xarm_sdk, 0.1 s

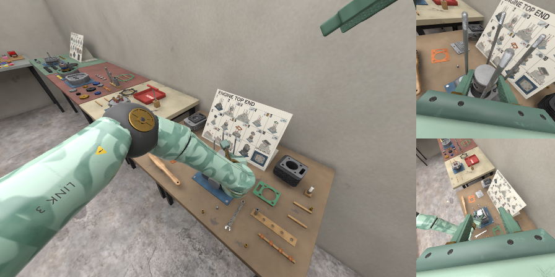R 493 -234 610, 60 40 -69, 57 -82 1, 59. L 571 -63 176, 86 8 -50, 9 -100 0, 50. Base. Head 0 41. Camera 152 0 641, 75 0 -66, 0 -100 0
right.set_servo_cartesian([493.2, -234.4, 609.9, 179.4, -46.1, 35.0])
right.set_gripper_position(460)
left.set_servo_cartesian([570.8, -63.2, 176.1, 179.9, -60.2, 5.3])
left.set_gripper_position(390)
base.move(0.0, 0.0, 0.0)
head.move(0.1, 41.4)

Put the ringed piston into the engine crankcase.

right.set_servo_cartesian([492.0, -234.0, 610.8, 179.2, -46.0, 35.1])
left.set_servo_cartesian([569.2, -63.1, 176.3, 179.9, -60.3, 5.3])
left.set_gripper_position(268)
base.move(0.1, 0.0, 0.0)
